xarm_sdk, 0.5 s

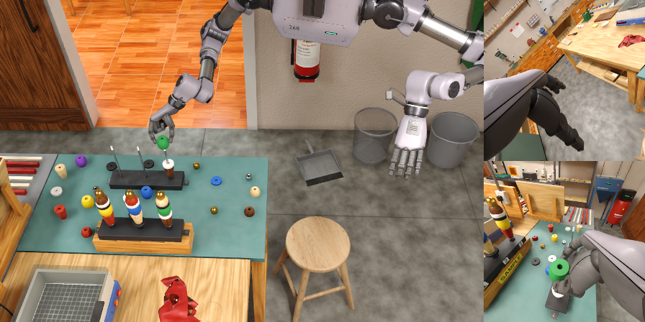R 379 -469 238, 48 16 -86, 22 -97 -6, 25, tips 14 17 124, 23 70 125, 5 45 63, -12 43 55, -28 40 51. L 418 341 433, 0 0 -100, -100 0 0, 96, tips 15 12 123, 26 -105 124, 5 -106 125, -16 -106 122, -40 -102 103. Base. Camera 1455 284 1482, -63 -26 -73, -34 94 -5
right.set_servo_cartesian([378.5, -469.2, 238.2, -175.8, -30.0, 10.7])
right.set_gripper_position(225)
right.move_thumb(14.4, 17.2, 124.2)
right.move_index(22.6, 70.5, 125.3)
right.move_middle(5.0, 44.7, 62.7)
right.move_ring(-11.8, 42.9, 55.3)
right.move_little(-27.8, 40.4, 50.7)
left.set_servo_cartesian([417.8, 340.8, 433.4, 180.0, 0.0, -90.0])
left.set_gripper_position(850)
left.move_thumb(15.0, 12.0, 123.1)
left.move_index(25.9, -105.4, 124.4)
left.move_middle(5.0, -106.2, 125.3)
left.move_ring(-16.1, -106.4, 121.7)
left.move_little(-39.7, -102.0, 103.2)
base.move(0.0, 0.0, 0.0)

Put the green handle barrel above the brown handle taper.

right.set_servo_cartesian([378.9, -469.4, 183.8, -175.8, -30.0, 10.7])
right.set_gripper_position(92)
right.move_thumb(17.0, 32.3, 122.0)
right.move_index(21.6, 55.6, 121.5)
right.move_middle(5.0, 44.8, 62.7)
right.move_ring(-11.6, 42.5, 55.5)
right.move_little(-27.5, 40.1, 50.9)
left.set_servo_cartesian([417.9, 340.8, 433.5, 180.0, 0.0, -90.0])
base.move(0.0, 0.1, 0.0)
